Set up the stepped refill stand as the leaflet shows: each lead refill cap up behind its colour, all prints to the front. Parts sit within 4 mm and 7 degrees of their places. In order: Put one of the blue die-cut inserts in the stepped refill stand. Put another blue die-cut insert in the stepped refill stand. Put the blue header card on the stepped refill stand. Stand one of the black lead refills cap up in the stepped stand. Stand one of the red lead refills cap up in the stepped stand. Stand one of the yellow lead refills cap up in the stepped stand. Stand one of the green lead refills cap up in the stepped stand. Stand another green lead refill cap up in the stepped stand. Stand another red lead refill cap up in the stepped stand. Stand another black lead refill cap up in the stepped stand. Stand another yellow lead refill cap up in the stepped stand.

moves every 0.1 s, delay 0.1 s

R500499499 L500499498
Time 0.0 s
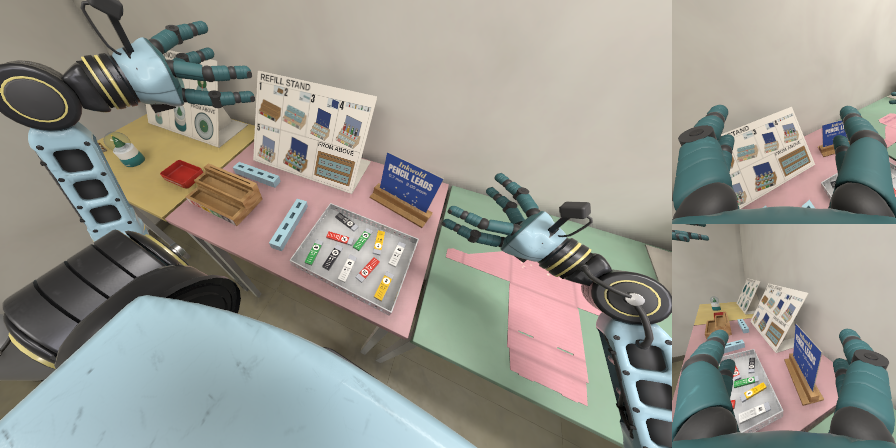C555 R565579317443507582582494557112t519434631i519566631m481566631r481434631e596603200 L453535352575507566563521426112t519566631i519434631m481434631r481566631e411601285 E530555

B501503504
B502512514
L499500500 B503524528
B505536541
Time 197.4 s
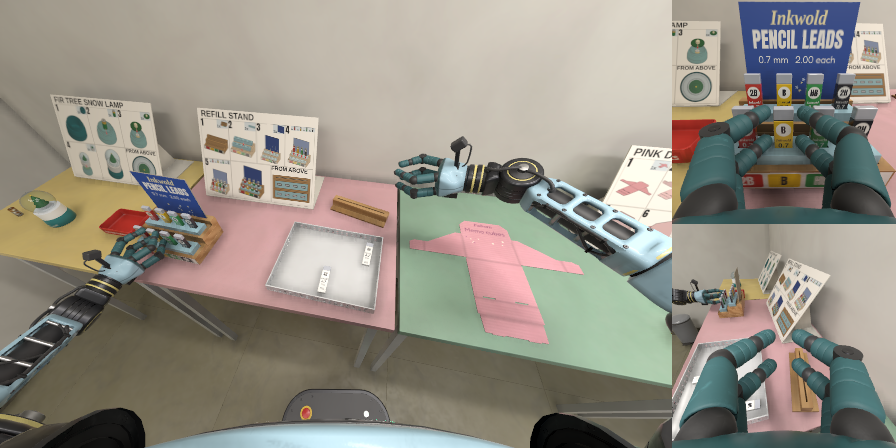C549 R539583358414526544544495590016t519484631i519516631m481516632r481484631e617567263 L369626342523501597597501477026t518521631i519478631m481479631r481521631e381586227 E501549

L498498492
L492496483
L484492473501500500500
L475486465
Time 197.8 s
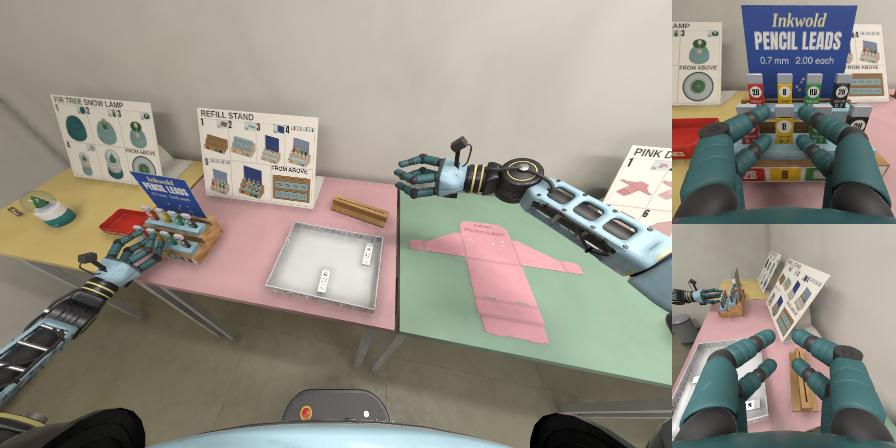C549 R539583358414526544544495590016t519484631i519516631m481516632r481484631e617567263 L368625339523501597597501477027t518522631i519478631m481478631r481522631e381585226 E501549

L469481462
L470480467
L476483475500500500500
L485488485
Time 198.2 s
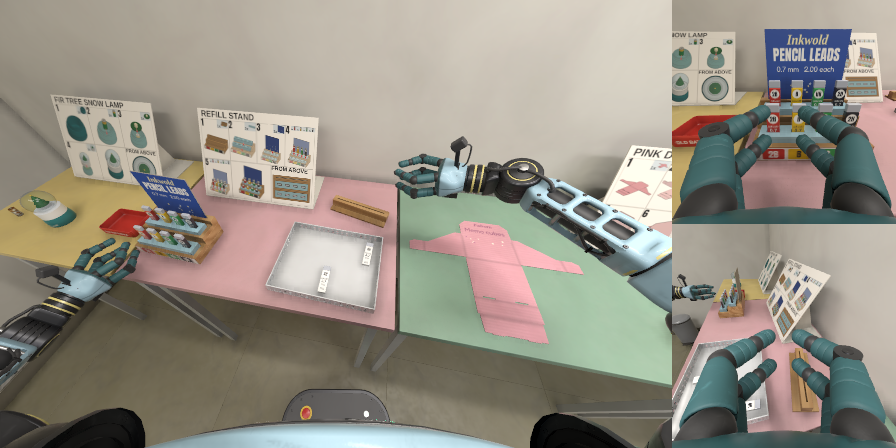C549 R539583358414526544544495590016t519484631i519516631m481516632r481484631e617567263 L359620328523501597597501477027t518522631i519478631m481478631r481522631e378578220 E501549

hold
hold
L500499498
hold
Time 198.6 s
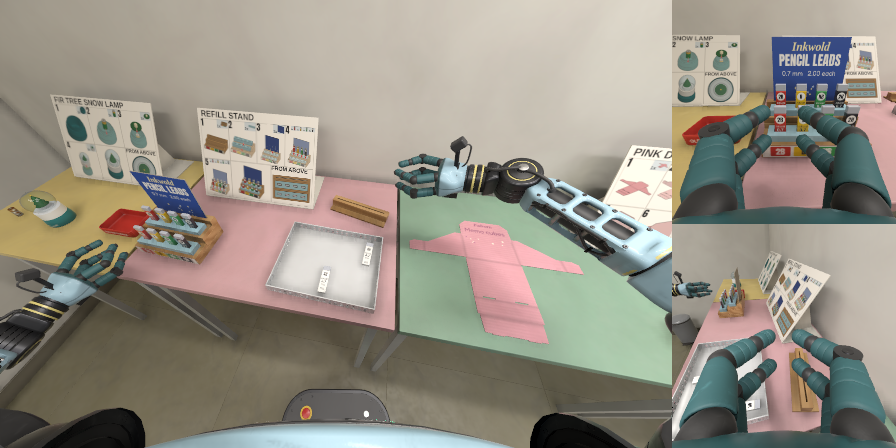C549 R539583358414526544544495590016t519484631i519516631m481516632r481484631e617567263 L356618325523501597597501477027t518522631i519478631m481478631r481522631e377576218 E501549

hold
hold
hold
hold
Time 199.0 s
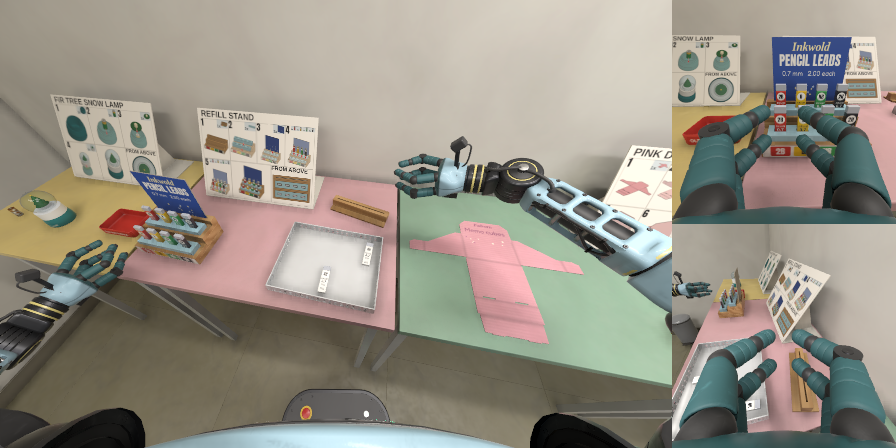C549 R539583358414526544544495590016t519484631i519516631m481516632r481484631e617567263 L356619325523501597597501477027t518522631i519478631m481478631r481522631e378576218 E501549

hold
hold
hold
hold
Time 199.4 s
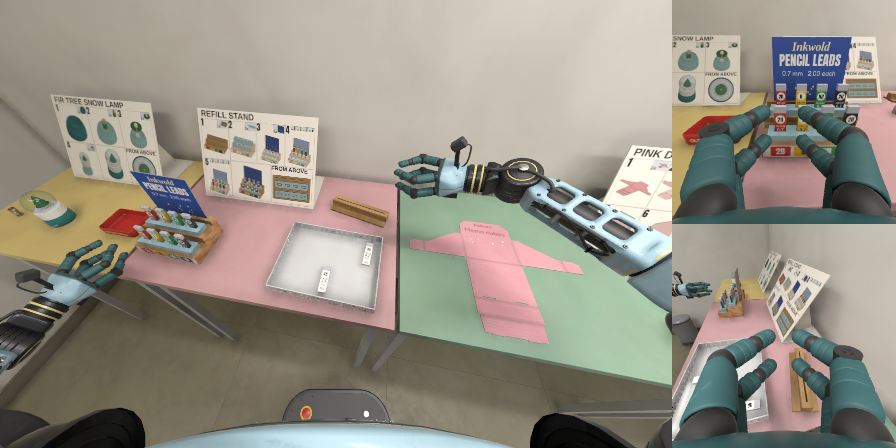C549 R539583358414526544544495590016t519484631i519516631m481516632r481484631e617567263 L356619325523501597597501477027t518522631i519478631m481478631r481522631e378576218 E501549

done
